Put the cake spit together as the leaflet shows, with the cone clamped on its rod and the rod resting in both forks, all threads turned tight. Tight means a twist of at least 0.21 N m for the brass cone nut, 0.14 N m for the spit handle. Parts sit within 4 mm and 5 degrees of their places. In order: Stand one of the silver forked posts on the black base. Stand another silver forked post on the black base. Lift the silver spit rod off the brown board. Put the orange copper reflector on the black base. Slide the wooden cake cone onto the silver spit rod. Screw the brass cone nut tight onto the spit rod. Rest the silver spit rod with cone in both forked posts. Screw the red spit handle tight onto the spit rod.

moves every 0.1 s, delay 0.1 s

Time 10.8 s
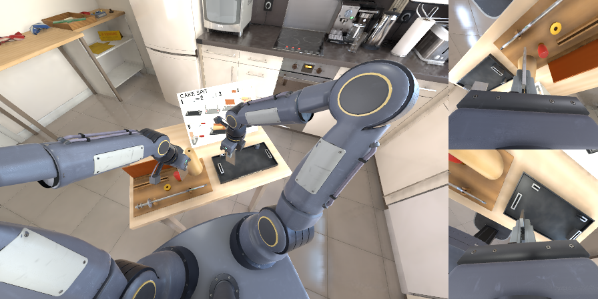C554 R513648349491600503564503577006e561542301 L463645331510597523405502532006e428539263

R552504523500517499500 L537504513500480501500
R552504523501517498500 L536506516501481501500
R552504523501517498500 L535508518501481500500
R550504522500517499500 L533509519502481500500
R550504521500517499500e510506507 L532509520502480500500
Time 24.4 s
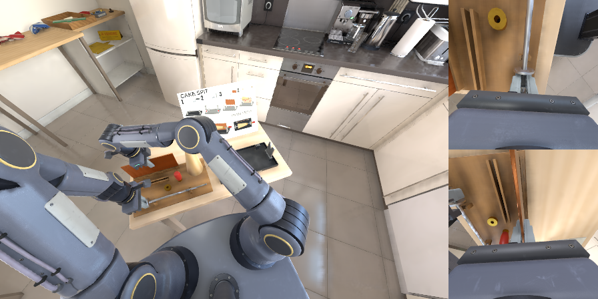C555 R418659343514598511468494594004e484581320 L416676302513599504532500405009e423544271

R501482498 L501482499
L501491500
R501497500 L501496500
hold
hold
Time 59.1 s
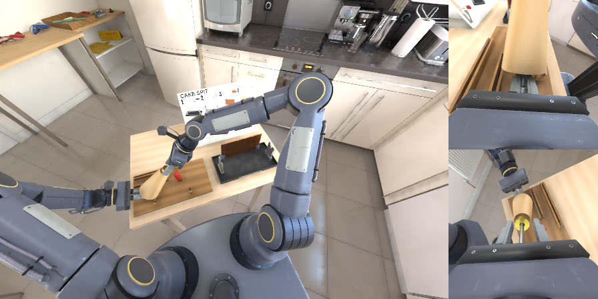C555 R445638324438576479478508597043e554565334 L419676315584545528532500405009e384576275

R500501499534458511500
R501501499534459511500
R500500498534458512500
R500500499533459512500
R500500499534458512500
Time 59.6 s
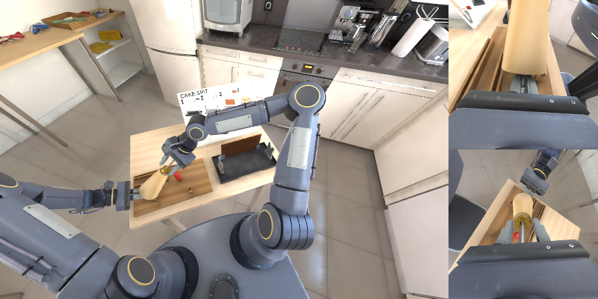C555 R445638324438576479425451544043e557576341 L419676315584545528532500405009e383576275

R501501499534458512500e503526513
R501500498534458512500
R500501499533459512500
R500500499533460512500e498526510
R500501499532461511500
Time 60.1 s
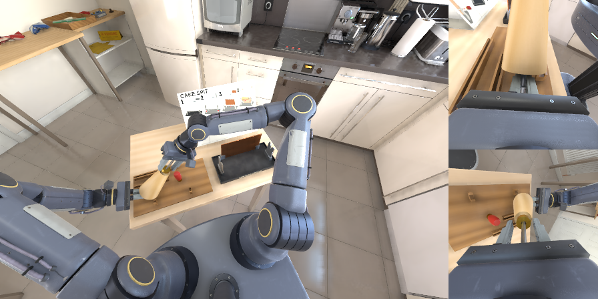C555 R445638324438576479439437452043e559589346 L419676315584545528532500405009e384576275

R501500498521475507495
hold
hold
R500500499500500500500
hold
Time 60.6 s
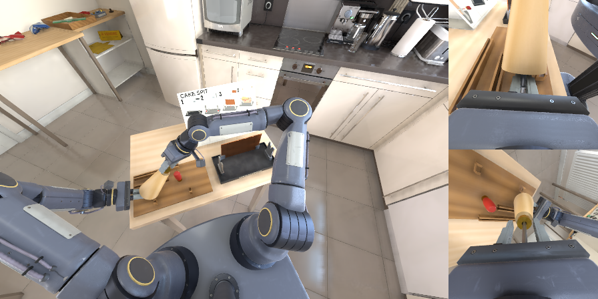C555 R445638324438576479456445429038e559592348 L419676315585545528532500405009e384576275

R500500499500501500495
hold
R500501499500501500495
hold
R501500499499500499495
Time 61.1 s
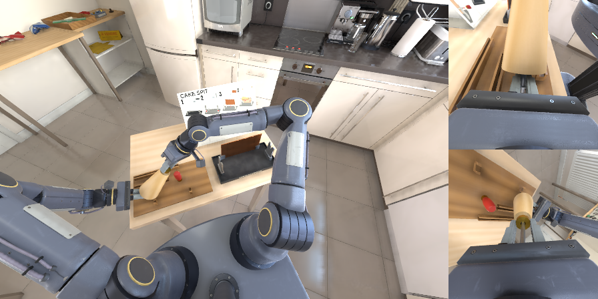C555 R445638324438576479457445429030e559592347 L419676315584546528532500405009e384576275

hold
R500501499
R500501499500501500500
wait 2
R501500499486517495500
R501500499473534490500
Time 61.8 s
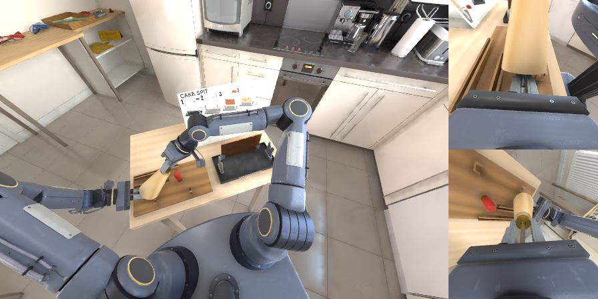C555 R445638324438576479455444430029e559591347 L419676315584546528532500405009e384576275

R500500499467541488500e498479493
R500500499466542488500
R500501499466542488500
R500500499467542488500
R500500499467542488500
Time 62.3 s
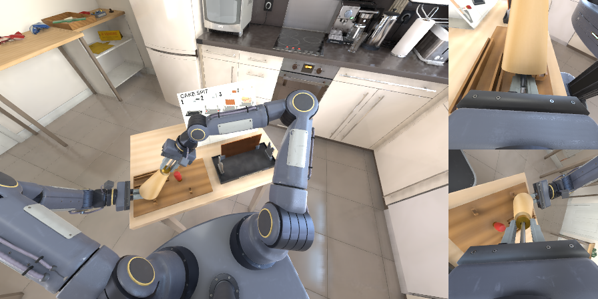C555 R445638324438576479421441517029e558579342 L419676315584546528532500405009e383576275

R500500499467542488500
R500500499467541489500
R500500499466542488500
R500500499466543488500
R500500499466543488500
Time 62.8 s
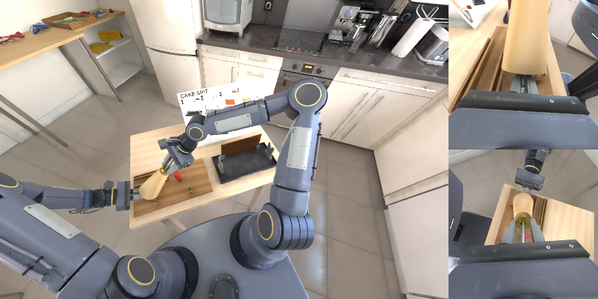C555 R445638324439576479456489589029e555567335 L419676315584545528532499405009e383576275

R500500499467542489500
R499500500466543488500
R499500500467542488500
R499500500466543488500
R500500499466543488500
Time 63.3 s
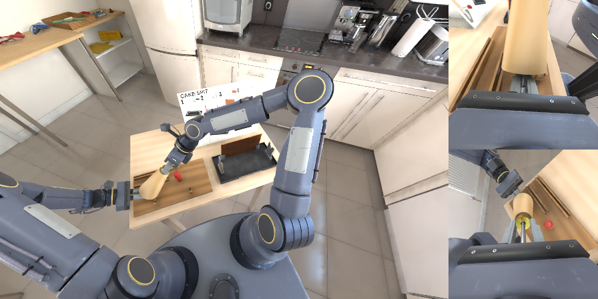C555 R445638324439576479530548583029e550558328 L419676315584545529533499405009e384576275

R500500499467542488500e491488489
R500500499467542488500
R500500500467542488500
R500500500466543488500
R500501500466543488500
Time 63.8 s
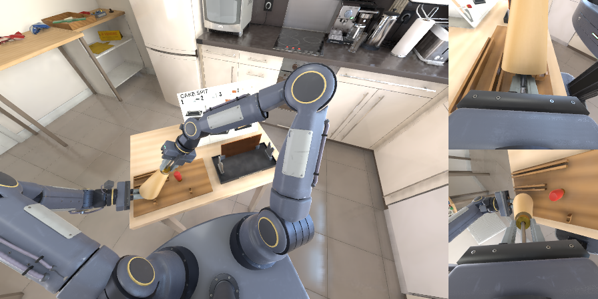C554 R445638324439576479577563503029e546552322 L419676315584546529533499405009e384576275

R500501500466543488500
R500500499466543488500
R500500499468542489500
R500500499467543488500
R500501500466542488500
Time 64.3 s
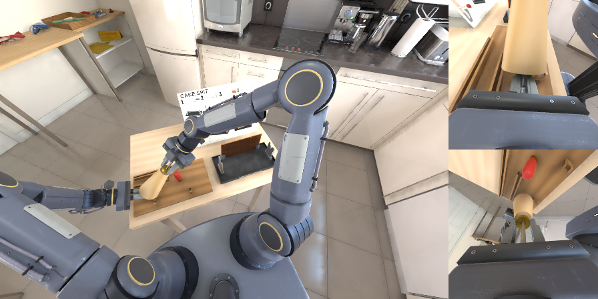C554 R445638324438576479556523420029e540547315 L419677315584546528532499405009e384576275

R500501500466542488500
R500501499467542489500
R500500499467542488500
R500500499466543488500
R500501499469539489514
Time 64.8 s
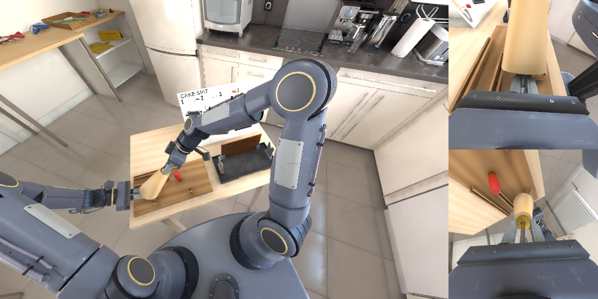C554 R445638324438576479484462409029e534543309 L419676315584546528532500405009e384576275

R500501499481525493500
hold
R501501498499502499500
hold
R500501498
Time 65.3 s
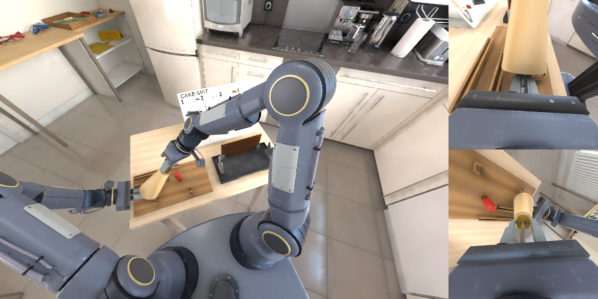C554 R445638324438576479455445430043e533542307 L419676315584546528532500405009e384576275

hold
hold
hold
R500501498513483505500e505504509
R500501498527466510500
R501501499534458512500
